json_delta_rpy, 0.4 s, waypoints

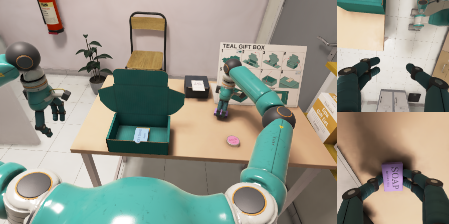R 667 -289 19, -1 0 -100, -96 28 1, 37, tips 0 -27 146, 12 27 147, -12 27 146. L 355 322 182, -1 0 -100, -100 -4 1, 54, tips 0 36 146, 12 -35 147, -12 -35 147. Base. Camera -104 -53 667, 75 2 -66, 5 -100 4

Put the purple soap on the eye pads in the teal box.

{"right": {"position": {"x": 0.0, "y": 0.0, "z": 40.0}, "rotation": {"roll": 0.0, "pitch": 0.0, "yaw": -0.5}, "grip": 0.18, "thumb": {"thumb_x": 0.0, "thumb_y": 5.2, "thumb_z": -1.0}, "index": {"index_x": 0.0, "index_y": -2.8, "index_z": -0.8}, "middle": {"middle_x": 0.0, "middle_y": -2.8, "middle_z": -0.8}}, "left": {"position": {"x": 0.1, "y": -0.8, "z": 0.4}, "rotation": {"roll": -0.9, "pitch": -0.1, "yaw": 0.3}, "thumb": {"thumb_x": 0.0, "thumb_y": 0.2, "thumb_z": -0.1}, "index": {"index_x": 0.0, "index_y": -0.3, "index_z": 0.0}, "middle": {"middle_x": 0.0, "middle_y": -0.5, "middle_z": -0.7}}, "base": {"forward": -0.2, "left": 0.4, "turn_left": 0.0}}
